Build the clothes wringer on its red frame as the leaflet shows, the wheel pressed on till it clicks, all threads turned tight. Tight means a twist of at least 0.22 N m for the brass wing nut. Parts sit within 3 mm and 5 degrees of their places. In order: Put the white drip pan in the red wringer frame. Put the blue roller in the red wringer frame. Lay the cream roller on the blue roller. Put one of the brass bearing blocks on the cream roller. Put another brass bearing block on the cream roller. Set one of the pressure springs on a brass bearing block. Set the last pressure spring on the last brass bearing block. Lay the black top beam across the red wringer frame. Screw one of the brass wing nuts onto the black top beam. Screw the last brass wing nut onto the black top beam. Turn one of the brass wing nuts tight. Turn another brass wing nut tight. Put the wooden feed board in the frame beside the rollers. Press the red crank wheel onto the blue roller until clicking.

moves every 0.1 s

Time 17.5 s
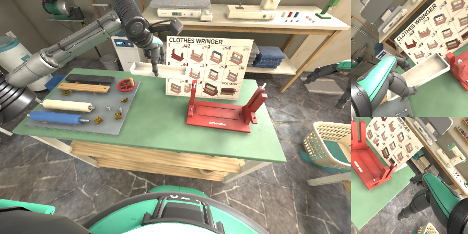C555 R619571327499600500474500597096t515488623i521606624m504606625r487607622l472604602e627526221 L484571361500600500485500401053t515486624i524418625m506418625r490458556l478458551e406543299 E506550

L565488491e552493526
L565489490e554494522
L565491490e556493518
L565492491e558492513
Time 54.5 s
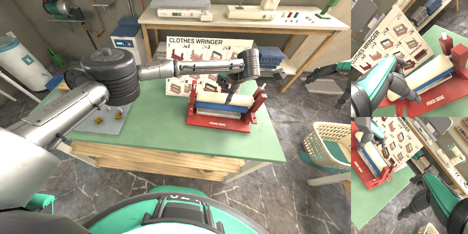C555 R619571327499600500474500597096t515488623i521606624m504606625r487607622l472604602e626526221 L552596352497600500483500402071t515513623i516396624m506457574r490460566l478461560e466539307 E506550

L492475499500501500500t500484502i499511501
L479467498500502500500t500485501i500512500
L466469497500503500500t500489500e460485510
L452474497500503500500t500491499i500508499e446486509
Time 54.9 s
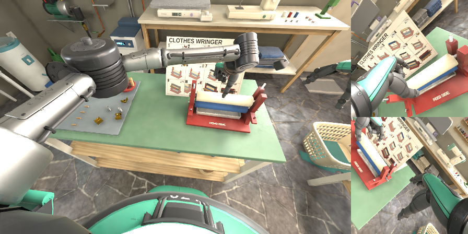C555 R619571327499600500474500597096t515488623i521606624m504606625r487607622l472604602e626526221 L545586352497600501480500402047t515496625i515410625m506457574r490460566l478461560e457535310 E506550

L443481496499504500500t500488500i500511500e439490506
L437490495499504500500t500496500i500505501e433496500
L436496494499505500500t501485499i501515499m500500498r500499499l500499498e432500494
L436500494499505500500t500498500i500504500m500499500r500500501l501500500e433501487
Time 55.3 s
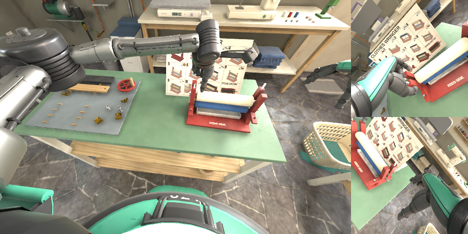C555 R619571327499600500474500597096t515488623i521606624m504606625r487607622l472604602e626526221 L521580350498600501475501403033t515486624i515420626m506457574r490460565l478461559e431532310 E506550

L436504494499506500500t500498500i500504500m500500501r500500501e435502481
L436505495499506500500t500495499i500507499m500500501r499500500l501500500e437501475
L436508495499506500500t499500500i499500500r499500500l499500500e439502469
L437509495499506500500l499500500e443502464
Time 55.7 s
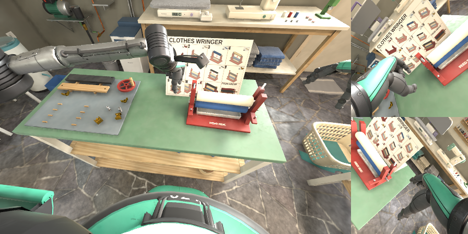C555 R619571327499600500474500597096t515488623i521606624m504606625r487607622l472604602e626526221 L496582348499600501467500406022t515480624i516428625m506457574r490460566l479461559e406533301 E506550

L437510494499506500500e447501459
L437511494499506500500r501500500l501500500e450500454
L438512494499506500500e455498451
L438512495499506500500
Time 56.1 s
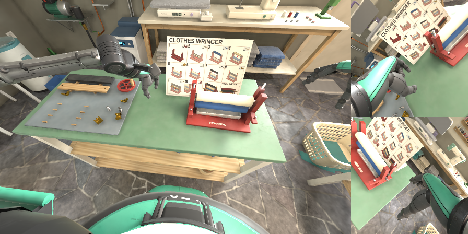C555 R619571327499600500474500597096t515488623i521606624m504606625r487607622l472604602e627526221 L471586345499600500459500409027t515483624i515424625m506456574r490460566l479461559e386533283 E506550

L438513495500506500500
L438513495500506500500
L439515495499506500500
L440515496499506500500
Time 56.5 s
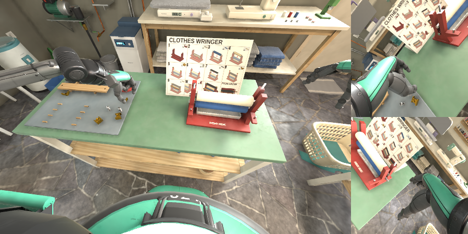C555 R619571327499600500474500597096t515488623i521606624m504606625r487607622l472604602e627526221 L446592343499600500452500412027t515483624i515424625m506456574r490460566l479461559e375532263 E506550

L441517496500506500500
L442519496500506500500
L442521496500506500500
L443524496500505500500
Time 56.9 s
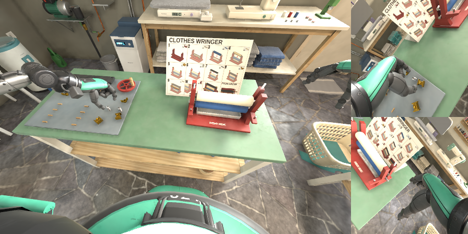C555 R619571327499600500474500597096t515488623i521606624m504606625r487607622l472604602e627526221 L422599341499600500445499417027t515483624i515424625m506456574r490460566l479461559e371530250 E506550

L445527496500505500500
L454531496
L463532497500503501500
L477528498
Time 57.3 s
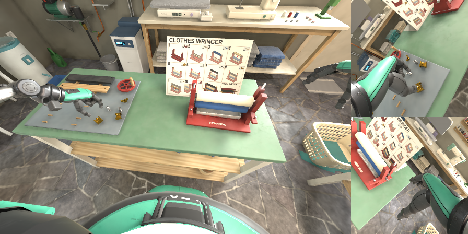C555 R619571327499600500474500597096t515488623i521606624m504606625r487607622l472604602e627526221 L403611339499600499440499420027t515483624i515424625m506456574r490460566l479461559e371530247 E506550

L488521500
L497512499500501500500
L499504500
hold
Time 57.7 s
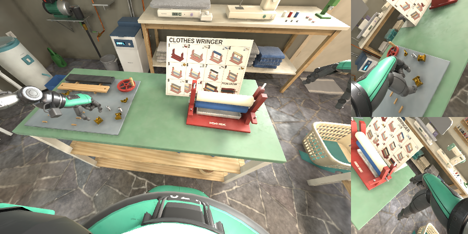C555 R619571327499600500474500597096t515488623i521606624m504606625r487607622l472604602e626526221 L400617339499600499439499421027t515483624i515424625m506456574r490460566l479461559e371530248 E506550

hold
hold
L499505499
L497512499
L496518499
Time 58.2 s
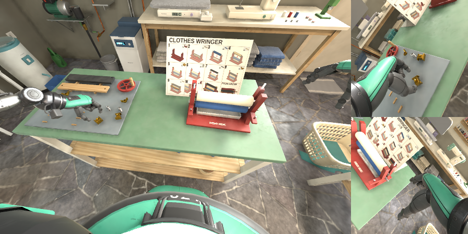C555 R619571327499600500474500597096t515488623i521606624m504606625r487607622l472604602e626526221 L399619339499600499439499421027t515483624i515424625m506456574r490460566l479461559e371531249 E506550

L497518499500500501500
L499516499
L499513500t500497500i500503500
L500509500t500495500i500505500
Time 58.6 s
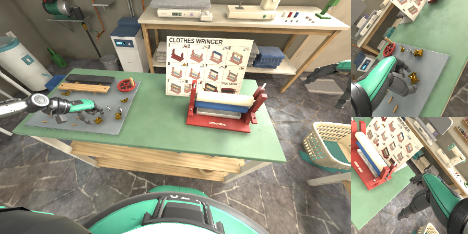C555 R619571327499600500474500597096t515488623i521606624m504606625r487607622l472604602e627526221 L398626338498600499439498421027t515482624i515424625m506456574r490460566l479461559e371532251 E506550

Lt500495500i500505500
L500501500t500495500i500505500
Lt500496500i500505500
Lt500496500i500505500
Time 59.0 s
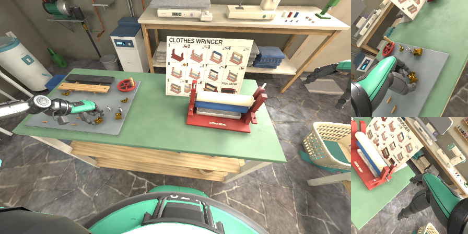C555 R619571327499600500474500597096t515488623i521606624m504606625r487607622l472604602e626526221 L399627338498600499439498421018t515476624i515430625m506457574r490460566l479461559e372533252 E506550

Lt500496500i500505500
Lt500496500i500506500
Lt500496499i500505499
Lt501488497i502512496m500500498r500500498l500500498
Lt502480494i503520493m500500497r500500497
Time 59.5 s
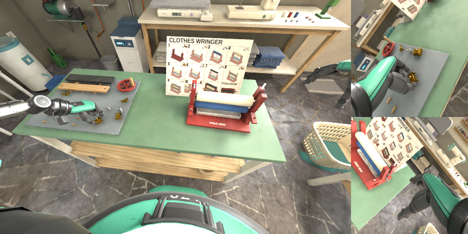C555 R619571327499600500474500597096t515488623i521606624m504606625r487607622l472604602e626526221 L399627338498600499439498421014t515474624i515433626m506457574r490460566l479461559e372533252 E506550

Lt502478493i503521493m500500497l501500497
L501493500t502478493m500500497r500500497
L503481501500501500500m500500497r500500497l501499497
L509467502500503500500m500500497
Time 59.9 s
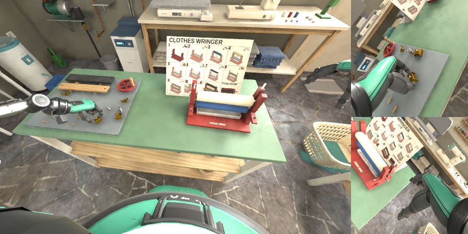C555 R619571327499600500474500597096t515488623i521606624m504606625r487607622l472604602e627526221 L399624338498600499439498421013t515473624i515434625m506456570r491460562l479461556e371532251 E506550

L519457503500506499500i504521493m500500497r500500497l500500498
L530453505500508500500m500500497l500500498
L540454506500510500500m500500497r499500497l500500498
L546459507499512500500
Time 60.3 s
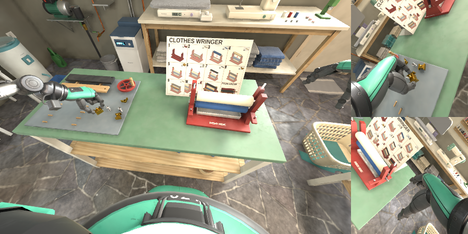C555 R619571327499600500474500597096t515488623i521606624m504606625r487607622l472604602e627526221 L410607341498600500431499427012t515473624i516434625m506456566r491460559l479460553e371530249 E506550

L549463508499513500500m500500497r499499498l500499498
L552466509500514500500
L554469509500515499500e507501531
L556471509500516499500m500499499r500498499l500499499
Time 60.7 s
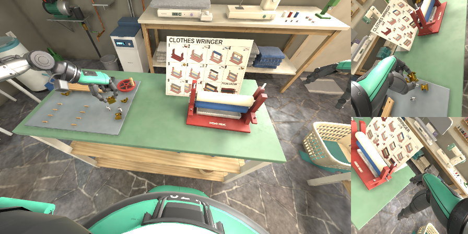C555 R619571327499600500474500597096t515488623i521606624m504606625r487607622l472604602e627526221 L430593344498600500419498442012t515473624i516434625m506456563r490459557l479459551e373531259 E506550

L557471510500516499500
L558473509500517500500
L558473510500517500500
L559475510500517499500e528496545
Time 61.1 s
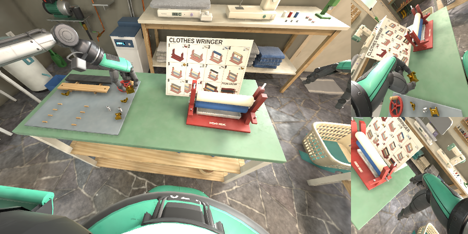C555 R619571327499600500474500597096t515488623i521606624m504606625r487607622l472604602e627526221 L453582348498600500408498462013t515473624i516434625m506455563r490458556l478458551e380531275 E506550

L559476510500517499500e533494545
L559476510500517500500e537493543
L560477510500516500500e542495542
L560479510501516499500e546494539
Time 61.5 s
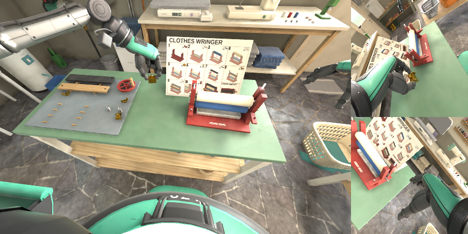C555 R619571327499600500474500597096t515488623i521606624m504606625r487607622l472604602e627526221 L477573353499600500401499485013t515473624i516434625m506455563r490458556l478458551e395529293 E506550

L560481510501515499500t503479494r500499500e551494536
L561483510501514500500e554493531
L562488510500512500500e560495528
L557497509500510500500e556498521
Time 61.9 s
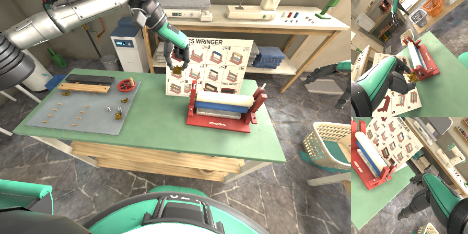C555 R619571327499600500474500597096t515488623i521606624m504606625r487607622l472604602e627526221 L502567357499600500400499505013t515473624i516434625m506455563r490457556l478458551e417526306 E506550

L549505508501508499500
L535518506501506500500
L520528504501504500500
L507531502501502500500
